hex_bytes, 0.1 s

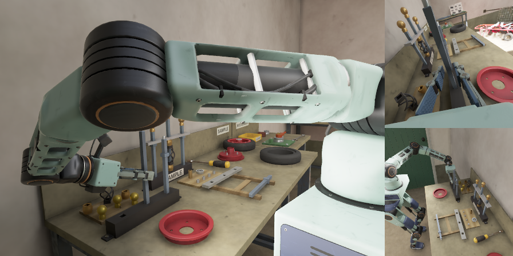R -152 238 692, 55 35 76, 81 0 -59, 29. Base. Camera 369, 0 15 99, 100 3 0

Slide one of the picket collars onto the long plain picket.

800800800800800800C98800800800
